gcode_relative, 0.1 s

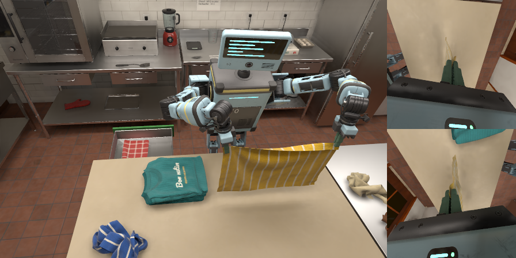R 523 -190 1251, 6 21 -98, -100 0 -7, 2. L 524 331 1247, 9 1 -100, 98 -20 9, 3. Base. Camera 1210 -435 2004, -74 10 -67, 11 99 3

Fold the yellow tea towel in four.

T1 G91 G1 X4.5 Y0.3 Z-9.3 A-0.1 B-0.3 C0.0 S0.0
T2 G91 G1 X3.9 Y-0.2 Z-11.4 A0.0 B0.0 C0.0 S4.0
